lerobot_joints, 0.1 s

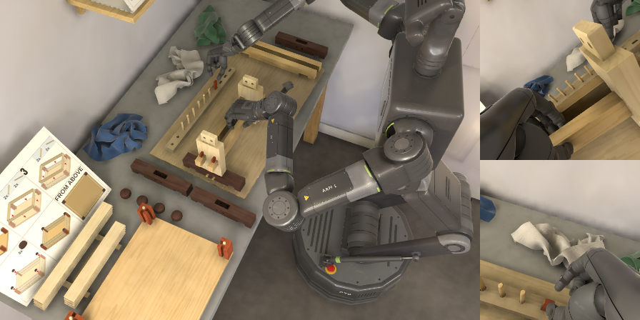R joints 101 36 -121 80 63 -37 94, 648 -196 95, 11 33 -94, 94 -35 -1, 9, tips 15 30 125, 16 64 125, 6 43 74, -10 40 66, -21 40 59. L joints 63 28 -69 116 25 -83 60, 492 29 134, 20 -3 -98, -94 26 -20, 15, tips 15 -32 124, 21 -61 125, 4 -62 125, -12 -62 121, -27 -57 108. Torso joints 289. Base. Camera 245 868 1223, 16 -53 -83, -97 -25 -3
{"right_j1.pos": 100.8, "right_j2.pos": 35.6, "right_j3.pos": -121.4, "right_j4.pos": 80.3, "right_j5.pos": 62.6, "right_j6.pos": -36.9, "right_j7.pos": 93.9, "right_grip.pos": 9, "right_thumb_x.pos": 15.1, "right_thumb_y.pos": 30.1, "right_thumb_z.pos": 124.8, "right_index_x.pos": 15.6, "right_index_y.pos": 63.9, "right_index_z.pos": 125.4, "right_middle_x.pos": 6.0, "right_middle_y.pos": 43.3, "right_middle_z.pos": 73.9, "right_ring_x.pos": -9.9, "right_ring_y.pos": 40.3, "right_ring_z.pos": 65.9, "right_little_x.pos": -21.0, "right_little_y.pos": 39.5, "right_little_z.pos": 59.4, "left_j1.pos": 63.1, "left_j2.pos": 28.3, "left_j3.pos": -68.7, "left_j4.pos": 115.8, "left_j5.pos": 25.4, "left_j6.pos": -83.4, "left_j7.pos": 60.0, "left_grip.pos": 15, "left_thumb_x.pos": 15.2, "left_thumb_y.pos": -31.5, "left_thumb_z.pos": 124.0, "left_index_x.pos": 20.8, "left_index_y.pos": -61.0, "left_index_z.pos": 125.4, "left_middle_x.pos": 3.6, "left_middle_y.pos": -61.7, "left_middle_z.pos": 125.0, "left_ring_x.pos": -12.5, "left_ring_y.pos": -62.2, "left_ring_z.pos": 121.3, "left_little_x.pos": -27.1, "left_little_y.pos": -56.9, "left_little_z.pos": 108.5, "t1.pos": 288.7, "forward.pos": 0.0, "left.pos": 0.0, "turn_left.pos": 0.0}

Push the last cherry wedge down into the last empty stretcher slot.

{"right_j1.pos": 100.4, "right_j2.pos": 35.6, "right_j3.pos": -121.4, "right_j4.pos": 80.1, "right_j5.pos": 62.2, "right_j6.pos": -36.8, "right_j7.pos": 94.1, "right_grip.pos": 9, "right_thumb_x.pos": 15.2, "right_thumb_y.pos": 29.4, "right_thumb_z.pos": 124.1, "right_index_x.pos": 14.6, "right_index_y.pos": 64.5, "right_index_z.pos": 125.3, "right_middle_x.pos": 6.0, "right_middle_y.pos": 43.3, "right_middle_z.pos": 73.9, "right_ring_x.pos": -10.0, "right_ring_y.pos": 40.2, "right_ring_z.pos": 65.4, "right_little_x.pos": -21.6, "right_little_y.pos": 39.6, "right_little_z.pos": 58.8, "left_j1.pos": 63.1, "left_j2.pos": 28.2, "left_j3.pos": -68.8, "left_j4.pos": 115.8, "left_j5.pos": 25.2, "left_j6.pos": -83.5, "left_j7.pos": 60.1, "left_grip.pos": 0, "left_thumb_x.pos": 17.2, "left_thumb_y.pos": -54.8, "left_thumb_z.pos": 115.7, "left_index_x.pos": 20.0, "left_index_y.pos": -47.9, "left_index_z.pos": 120.5, "left_middle_x.pos": 4.1, "left_middle_y.pos": -56.1, "left_middle_z.pos": 122.6, "left_ring_x.pos": -12.1, "left_ring_y.pos": -58.5, "left_ring_z.pos": 119.9, "left_little_x.pos": -27.1, "left_little_y.pos": -56.9, "left_little_z.pos": 108.5, "t1.pos": 288.7, "forward.pos": 0.0, "left.pos": 0.1, "turn_left.pos": 0.0}
